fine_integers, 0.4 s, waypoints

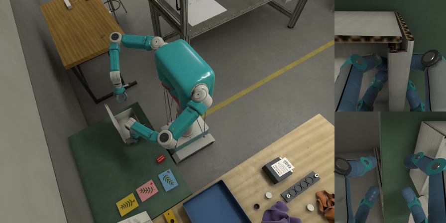R 447 -200 118, 16 20 -97, 68 69 26, 50, tips 0 -31 123, 32 0 123, 0 32 123, -31 0 123. L 477 113 17, 1 1 -100, -71 71 0, 13, tips 0 17 120, 9 0 119, 0 -9 119, -17 0 120. Base. Camera 477 815 1396, -18 -48 -86, -87 49 -9
44749,-20048,11810,11441,28169,3851,5006,0,-3127,12280,3159,0,12339,0,3218,12318,-3127,0,12274,47727,11336,1669,-11948,28941,96,1294,0,1728,12027,924,0,11855,0,-906,11890,-1690,0,11973,0,0,0

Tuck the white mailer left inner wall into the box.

44798,-20067,11723,11444,28175,3852,5010,0,-3067,12294,3147,0,12345,0,3214,12311,-3079,0,12270,47779,11329,1632,-11963,28938,104,0,0,1333,11833,321,-100,11561,0,-108,11400,-889,-100,11673,7146,-7,19
